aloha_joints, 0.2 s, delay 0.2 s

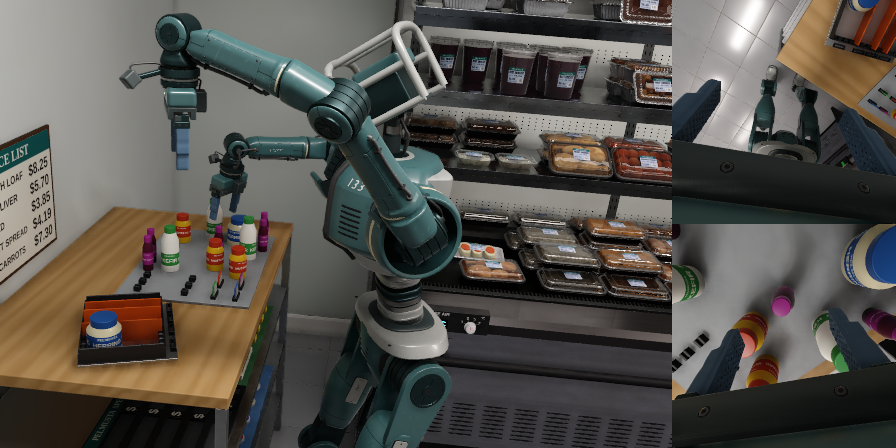R joints 111 108 -110 111 -104 85 -129, 305 -558 160, 13 -14 -98, -73 -68 0, 79. L joints 145 11 -127 55 -35 106 -146, 481 124 520, 0 0 -100, 0 -100 0, 110. Torso joints 473. Base. Camera 573 1338 850, -29 -89 -35, -96 28 7
[2.525, 0.192, -2.222, 0.967, -0.612, 1.842, -2.553, 1.00, 1.931, 1.892, -1.913, 1.942, -1.824, 1.490, -2.251, 0.72, 0.473, 0.000, 0.000, 0.000]

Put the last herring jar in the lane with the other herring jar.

[2.524, 0.192, -2.222, 0.967, -0.613, 1.841, -2.553, 1.00, 1.956, 2.032, -1.853, 1.770, -1.851, 1.511, -2.482, 0.72, 0.474, 0.000, 0.000, 0.000]
